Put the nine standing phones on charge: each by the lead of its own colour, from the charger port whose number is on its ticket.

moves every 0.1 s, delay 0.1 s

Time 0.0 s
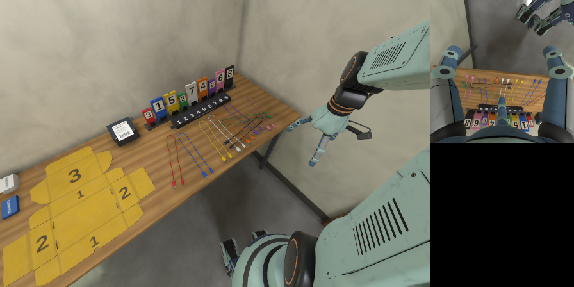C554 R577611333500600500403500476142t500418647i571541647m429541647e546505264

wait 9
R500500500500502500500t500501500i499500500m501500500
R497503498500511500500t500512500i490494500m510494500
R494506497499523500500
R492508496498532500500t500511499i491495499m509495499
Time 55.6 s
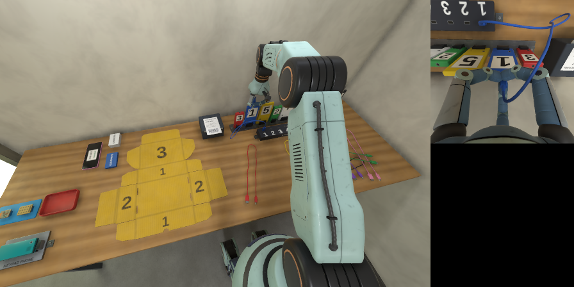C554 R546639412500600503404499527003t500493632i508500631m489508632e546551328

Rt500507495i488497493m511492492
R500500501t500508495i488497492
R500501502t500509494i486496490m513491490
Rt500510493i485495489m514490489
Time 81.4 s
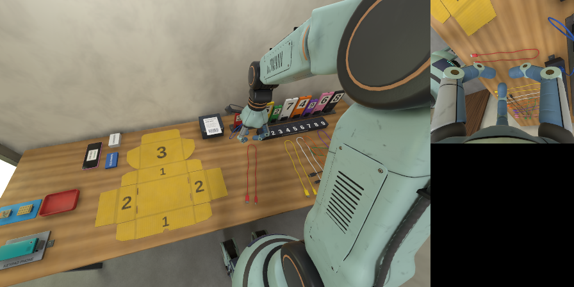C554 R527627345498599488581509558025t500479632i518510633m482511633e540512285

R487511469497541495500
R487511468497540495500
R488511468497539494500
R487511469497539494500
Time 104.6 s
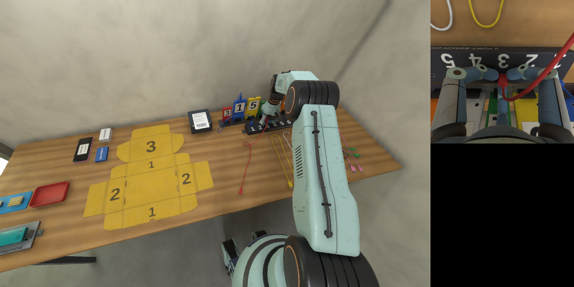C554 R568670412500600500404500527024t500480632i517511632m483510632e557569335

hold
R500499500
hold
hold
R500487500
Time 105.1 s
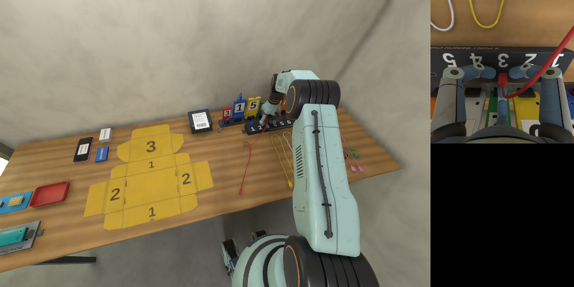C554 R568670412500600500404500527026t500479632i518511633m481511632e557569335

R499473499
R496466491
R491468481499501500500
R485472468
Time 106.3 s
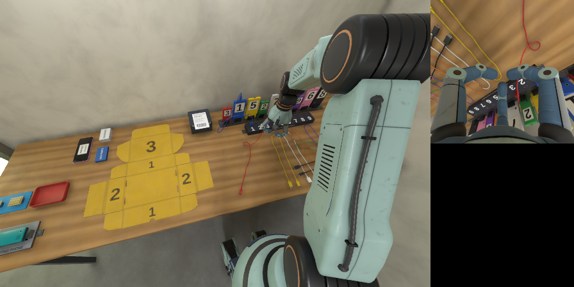C554 R565646368499600494462506592015t500484631i513507630m487508630e553527308

R513494463496547497500m497501503
R512495463496547496500i502501501
R512495462496548495500
R512495463496548495500
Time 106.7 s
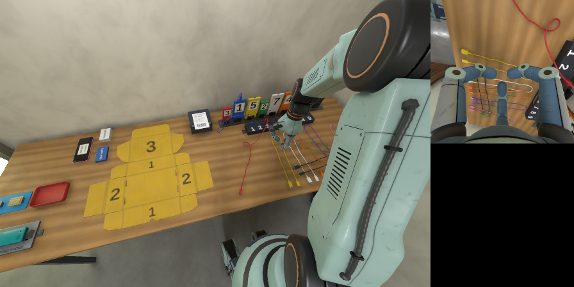C554 R571643350498599489540511591021t500481632i516509632m484509633e554521300

R512495464496548495500
R511495463496548494500
R511495464496547494500
R511495465496547494500
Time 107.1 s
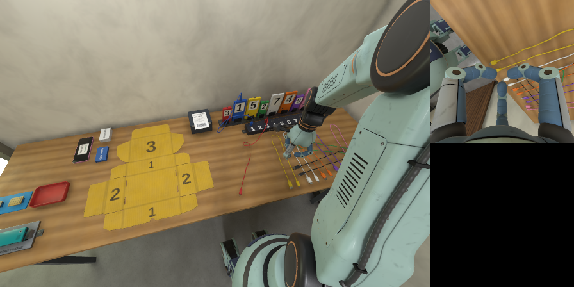C554 R576641334497599486591509541021t500481632i516509632m484509633e555515291

R512495465496547493500
R511495465497547493500
R511495465497547493500
R511495465497547493500
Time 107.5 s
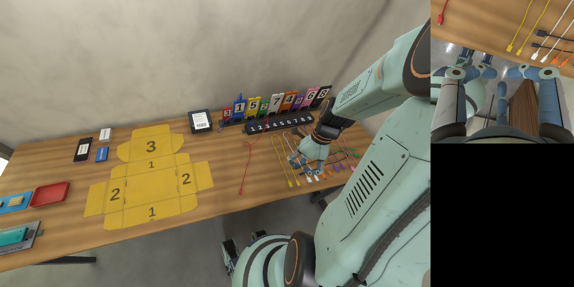C554 R580639320496599484598501480021t500481632i516509632m484509633e555511283

R510495468497545493500
R508496474497537494500
R506498482498526495500
R503499491499514497500
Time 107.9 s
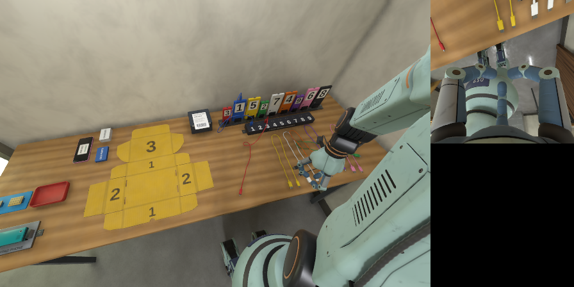C554 R584638309495599484571492430021t500481632i516509632m484509633e554509276

hold
hold
hold
B501501500
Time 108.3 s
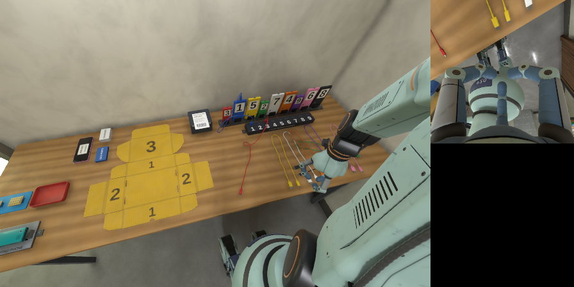C554 R584638308496599484570491429021t500481632i516509632m484509633e554508276

B502505500
B503510500
B505515500
B507520500
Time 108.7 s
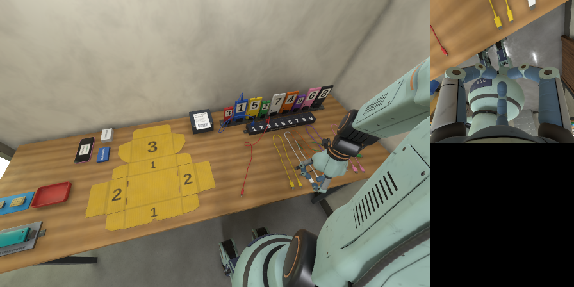C554 R583638308495599484570491429021t500481632i516509632m484509633e554508276

B508524500
B509528500
B511531500
B512533500
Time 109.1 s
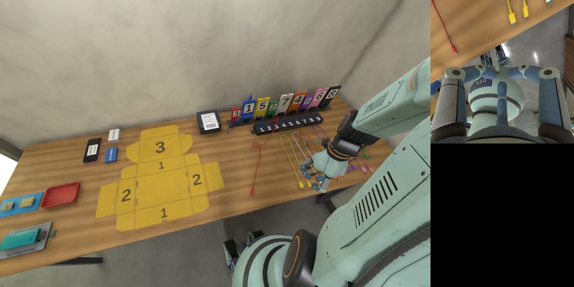C554 R583638308496599484570491429021t500481632i516509632m484509633e556508276

B512535500
B512537499
B512537499
B512536500
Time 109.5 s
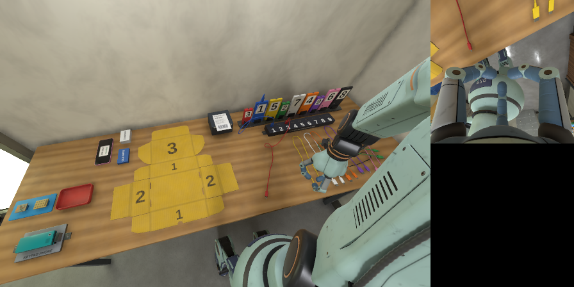C554 R584638308496599484570491429021t500481632i516509632m484509633e557508276

B512535500
B512533500
B511531500
B509528500
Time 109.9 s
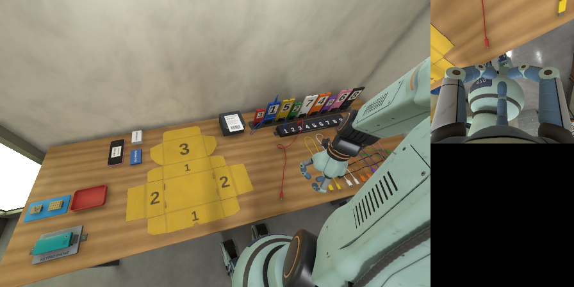C554 R584638308496599484570491429021t500481632i516509632m484509633e554508276

B508524500
B507520500
B505515500
R501500500 B503510500
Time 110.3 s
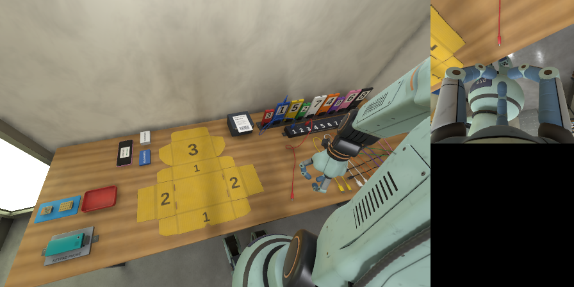C554 R584638308496599484570491429021t500481632i516509632m484509633e555508276

B502505500
hold
hold
hold
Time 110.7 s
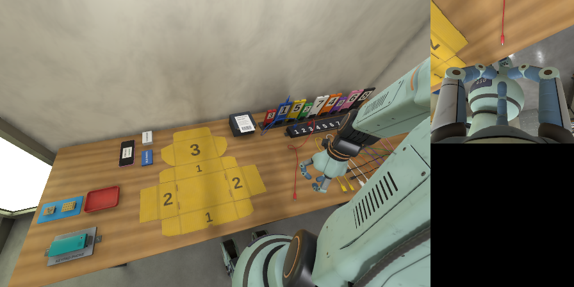C554 R584638308496599484570491429021t500481632i516509632m484509633e554508276

hold
hold
hold
R500502500
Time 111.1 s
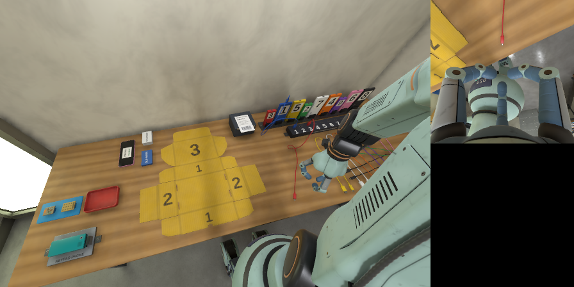C554 R584638308496599484570491429021t500481632i516509632m484509633e554508276

R500513500
R500527500500501501500
R500537500
R500542500
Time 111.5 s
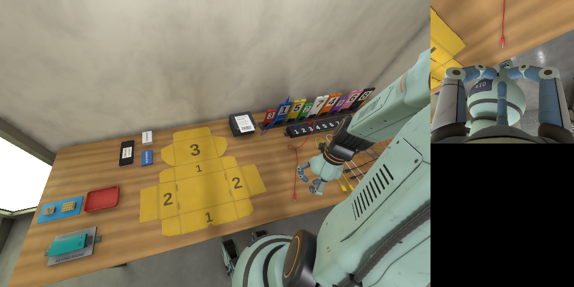C554 R584648308494598483569492428021t500481632i516509632m484509633e559512284

R500544500
R500544500
R500538500
R500529499501500499500
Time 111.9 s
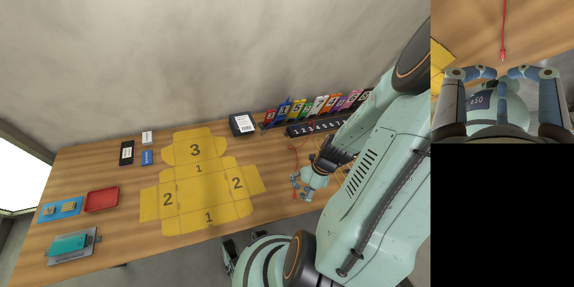C554 R584668308494598483569492428021t500481632i516509632m484509633e568523299

R500515499
hold
R500500500
R500500500
R500502500
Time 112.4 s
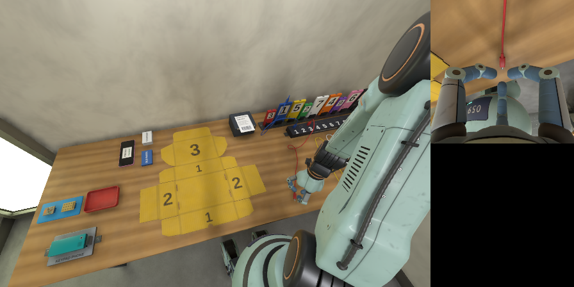C554 R584670308495599484569492428021t500481632i516509632m484509633e570525302

R500510502
R500518503
R501519503
R501516502
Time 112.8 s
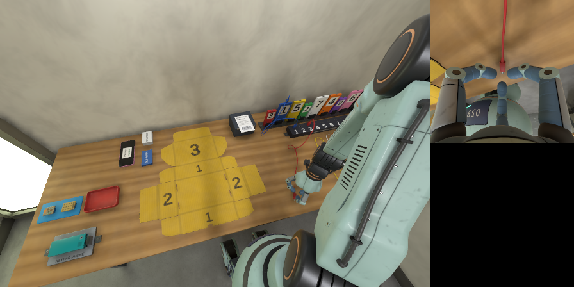C554 R584675309495599484569492428021t500481632i516509632m484509633e572530307

R500513501
R500511500t500505500i496498500m505498499
R500506499m504498500
R500504499i496498500m502499502
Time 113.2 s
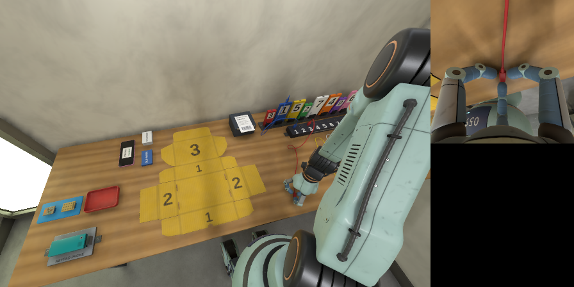C554 R584680309495599484569492428014t500485632i514508632m487508629e574534310

R499503499m501499503
R499503498t500500499i498499499m498501503
Rt500502498i495497497m500500502
Rt500503498
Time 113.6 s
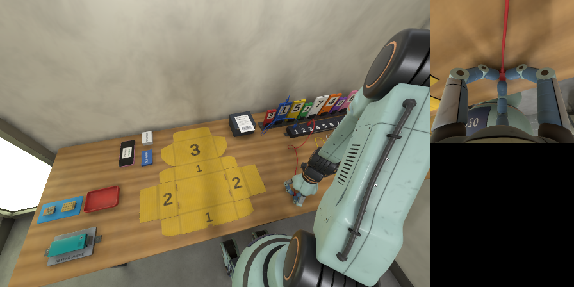C554 R584680309495599484569492428010t500486632i512507632m490506628e574534310

Ri495497497m500500502
Rt500504498
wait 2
R500494500
R500485500
R500475500t500502499
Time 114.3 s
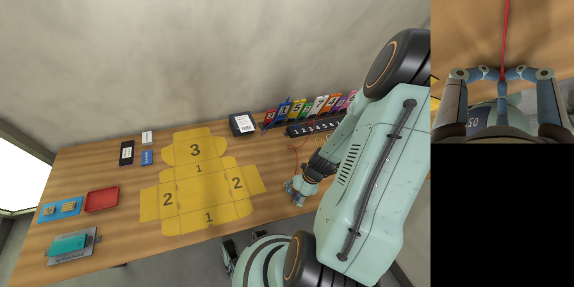C554 R584677309495599484569492428010t500487632i511508632m490506629e572531308

R500467500i498496498m499501501
R500457503500497501500
R499451508502491502500m500500501
R498456518506479503500
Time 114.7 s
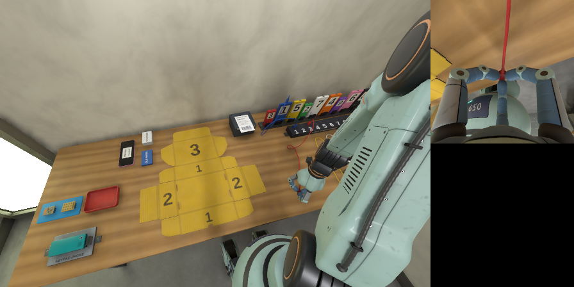C554 R583663310495599485572493431010t500487632i511508632m489506630e565518294

R497467528509468504500t500503498i497495497m501499499
R497480534510462504500m502499499
R497488536511461503500
R497492535511462502500m501500500
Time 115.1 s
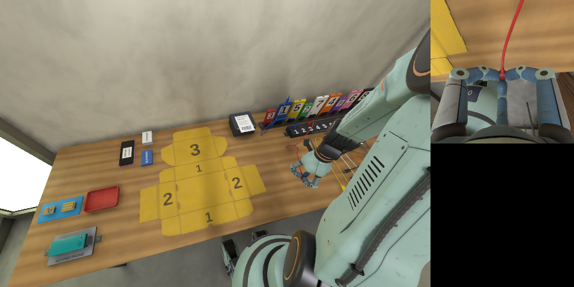C554 R582650324495600497598505478009t500487632i512507632m491505629e559514288

R497492535512461501500
R496492535512460500500
R496492535512461499500
R497492534511462497500
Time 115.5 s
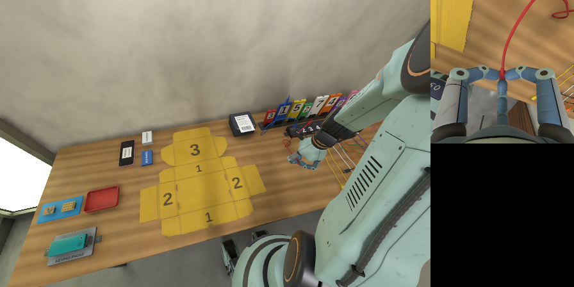C554 R580646337493599509595504530009t500487632i512507632m491506629e559515289

R497492534512461496500
R497492535512461495500
R497492535512462494500
R497492534512463492500
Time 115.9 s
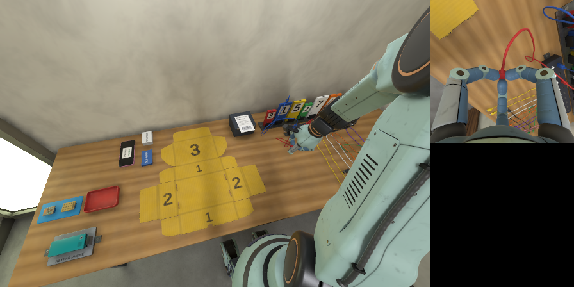C554 R579643353491597521563489577009t500487632i512507632m491506629e559516292

R497492534512463491500
R496492534512463490500
R496492534512463490500
R497492535513463488500
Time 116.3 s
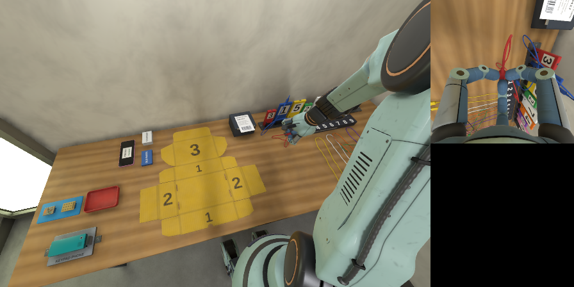C554 R578639368489594532511469594009t500487632i512507632m491506629e559518295

R497492535513464487500
R496492535513465486500
R496492535513465485500
R497492535513465484500
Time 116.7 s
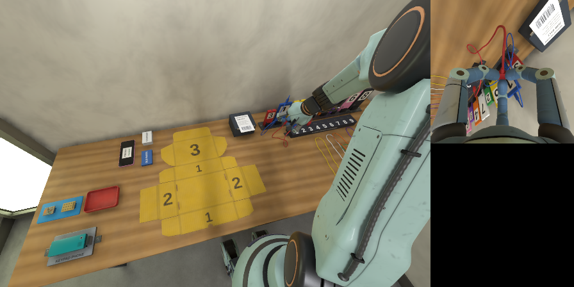C554 R576635386487589544450456574009t500487632i512507632m491506629e560521300

R497492535513466483500
R496495535513468482500
R496500535513470482500i497495497m499499500
R496513532510478487500
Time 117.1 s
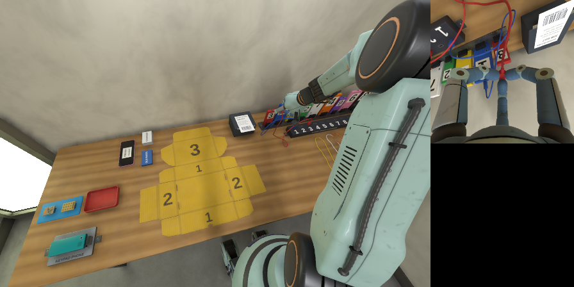C554 R574633400486584552415463537009t500487632i512507632m491506629e560526306

R495525528506486492500
R495530523503493495500
R496527515t500504498i494497497m501500501
R498516507
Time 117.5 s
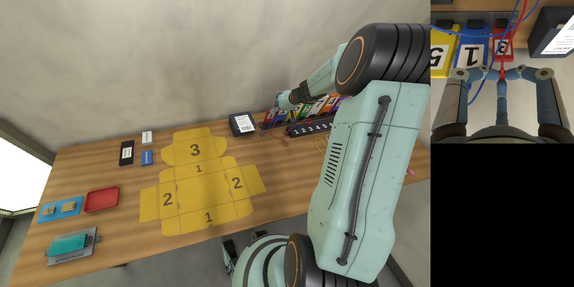C554 R572643411485582556406471518009t500487632i512507632m490505629e561536315

Ri495497497m500501501
R500500500t500503499i497497498m499501501
hold
hold
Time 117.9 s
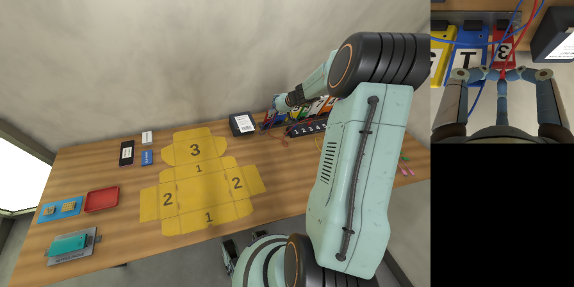C554 R572646412486581556406471518008t500487632i511508633m491505630e562537316

R499502500496499500500t500502499i498497498m499501501
R499504499491499500500m498501501
R500505499488500498500i499497499m498501502
R500504499488501496500
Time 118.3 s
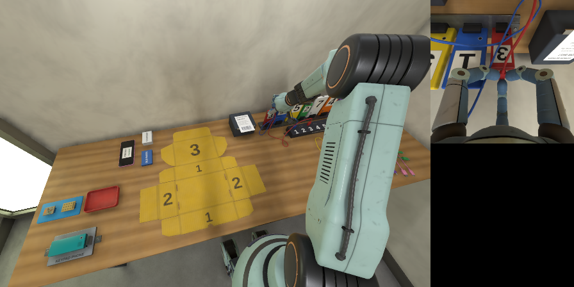C554 R572647412485586549406473520009t500487633i511508633m490506630e561538318

R500504499491501496500t500501499
R501505499m499501501
R501505500498500499500
R500505500
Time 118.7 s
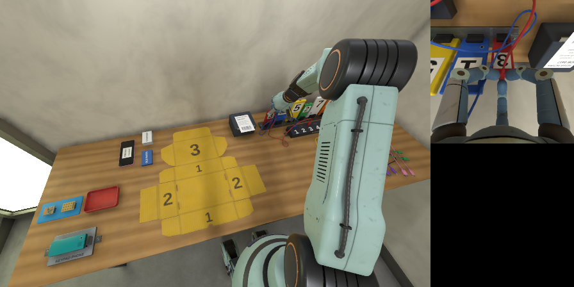C554 R572649411490591540405479524010t500487633i511508633m489507632e561540320

R499506500t500500499i500498499m498501501
R499506500500500498500t500497500i502500499m497501501
R499507499501502493500t500496501i504501500m497502502
R499506499503504487500t500496501i504501500m497502503
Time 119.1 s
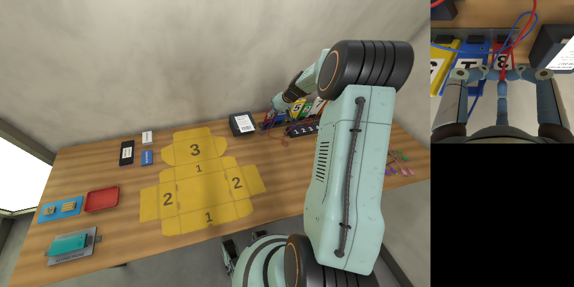C554 R572650411495591540404484524014t500485632i512509632m487507629e559540320

R499505500505504486500i504500500m497502504
R499506500507503488500i502500500m497501505
R499506500509501491500m497501505
R501505500509500494500m498501505
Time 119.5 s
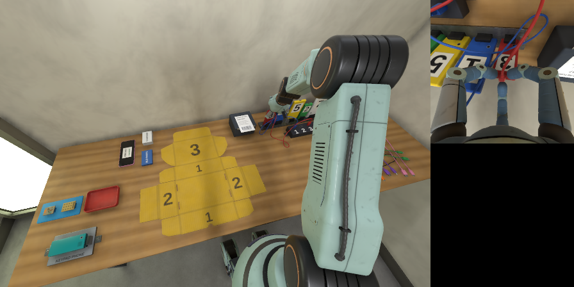C554 R572650412511587548404497528019t500482633i516509632m485509630e554537318

R501505500509499498500
R500505500510498503500
R502503500509498506500m502499501
R502502500507497509500
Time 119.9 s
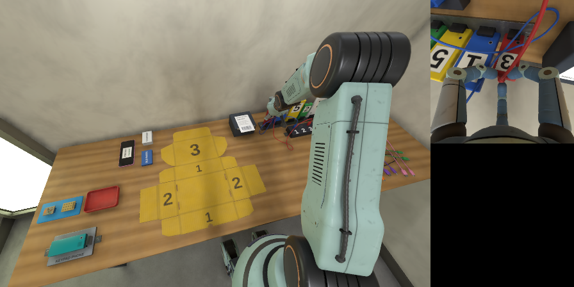C554 R572650412509578562403492525022t500482633i516509632m482511635e555537318

R501503499505496512500m503498499
R501503499503495514500m503498499
R502503500502494516500t500502500i498499500m504498498
R501503499504495514500t500502499i497499499m507496496
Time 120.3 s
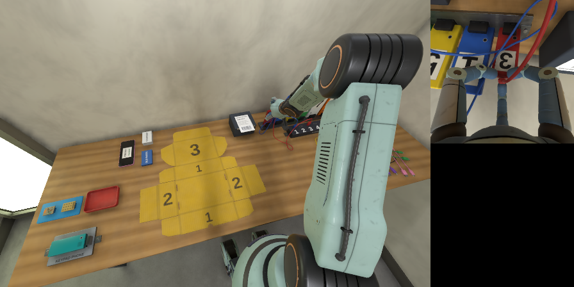C554 R572651412493575566405475518021t500482633i516509632m482510635e561538318

R500503500508497509500t500503498i495498497m509495494
R500502500507499504500t500503498
R501501501
R501500500501500500500i499499500
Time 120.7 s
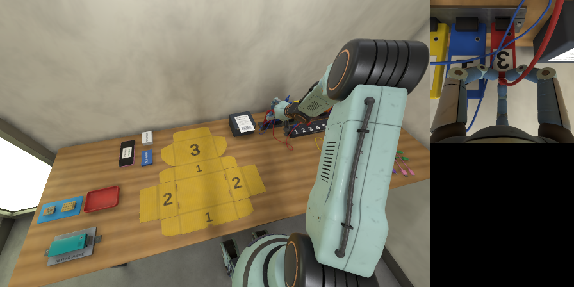C554 R572650412482567572408463512014t500485631i512507630m485509633e564540319

R500500500
R500500500m505497498
R500500500
Rt500501500i498499499m505497498
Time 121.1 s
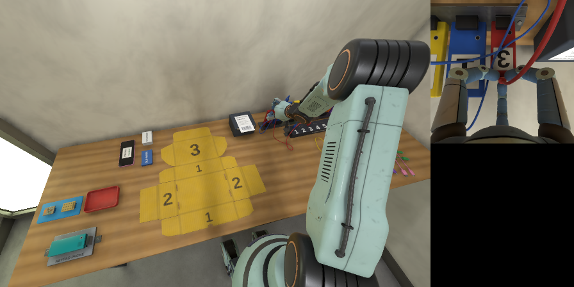C554 R572650412482567572408463512011t500486631i512506630m487507631e564540318

R500500500t500502499i497499498m506497497
Rt500503499i496498498
Rt500503499i495498498m507496496
Rt500504499i495498498m508496496
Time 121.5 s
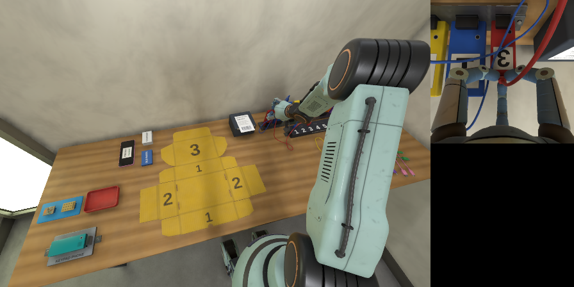C554 R572650412482567572408463512010t500487630i511506630m488507631e564539318

Rt500504498i495497497m509495495
Rt500504498i494497497
Rt500504498
Rm509495494
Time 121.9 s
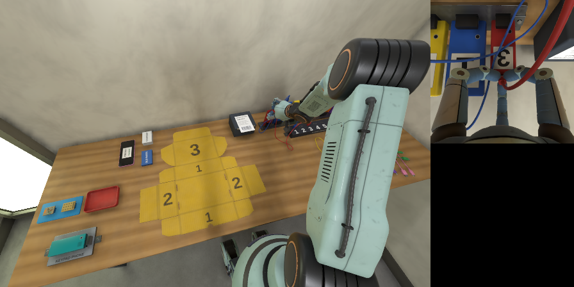C554 R572650412482567572408463511008t500488630i510505630m488507632e564539318

hold
R500501500t500505497i493496495m511494493
R500496500499501498500t500507496i491495493m513492491
R500491500498502495500t500508496i490494493m514492490
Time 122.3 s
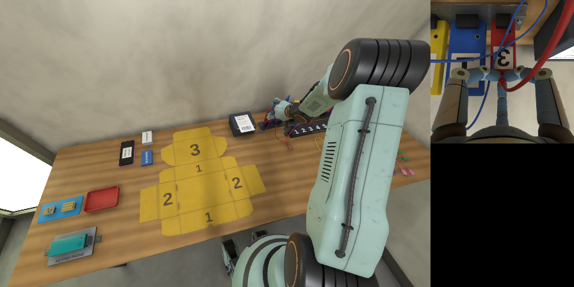C554 R572649412482567572408463512007t500489630i509505630m489507632e564539318

R499490502495504487500
R498490504492507479500t500506497i493496496m511493492
R496492503488509478500t500507496i491495494m513492491
R496493501484509479500t500509495i489494493m514491489
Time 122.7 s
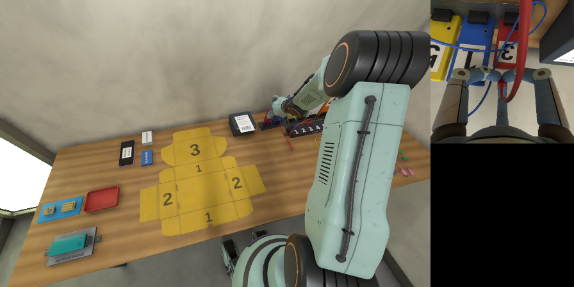C554 R572646413503575566403485521005t500489631i509504630m490506632e555534316

R499493503481508483500t500510494i488494491m516491487
R499493504479508489500
R497495503477507496500t500510493i487493490
R498495503477506501500
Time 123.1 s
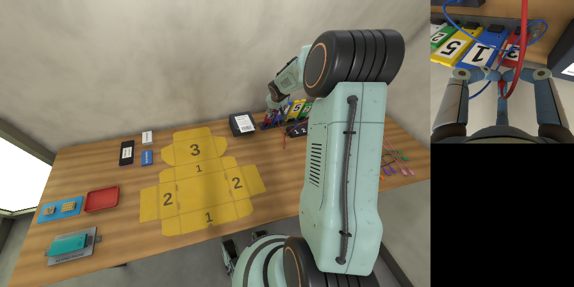C554 R572643413527587541406513532005t500489631i508504630m490506632e549539320

R499495503476504507500
R500495503477502513500t500507496i491496494m512493491
R501496503481499516500t500508495i490495493m513492490
R502497502485497517500t500509494i489494492m515491488
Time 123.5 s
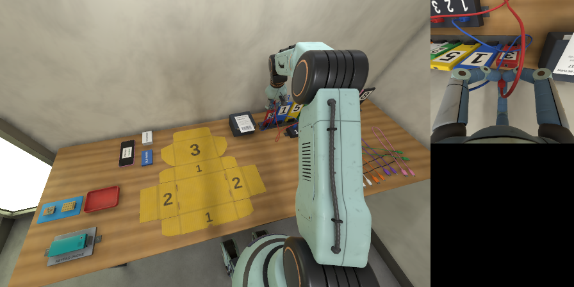C554 R571641414516598508406513532005t500489631i508504630m490506633e554553329

R501498501490497513500t500510493i487493490m516490486
R501499500496498507500
Rt500509495i489494493m514491489
Rt500507496i491496494m512493491
